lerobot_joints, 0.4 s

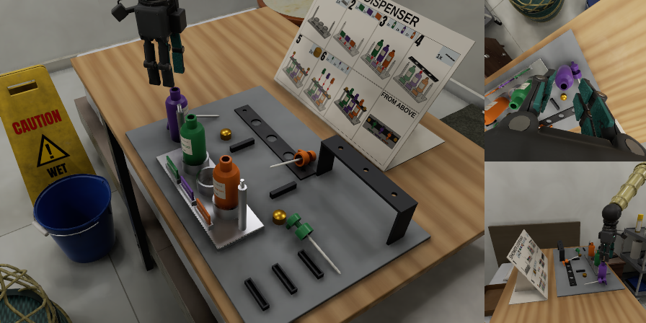R joints 147 -1 37 99 -24 -55 80, 677 93 182, 0 -1 -100, 55 83 -1, 44. Torso joints 515. Camera 592 -684 653, 22 69 -69, 95 -30 0
{"j1.pos": 146.7, "j2.pos": -0.7, "j3.pos": 37.0, "j4.pos": 99.2, "j5.pos": -23.8, "j6.pos": -55.3, "j7.pos": 80.0, "grip.pos": 39, "t1.pos": 515.1}

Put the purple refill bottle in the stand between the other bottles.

{"j1.pos": 147.2, "j2.pos": -2.1, "j3.pos": 35.6, "j4.pos": 99.3, "j5.pos": -21.2, "j6.pos": -53.9, "j7.pos": 85.2, "grip.pos": 39, "t1.pos": 515.2}
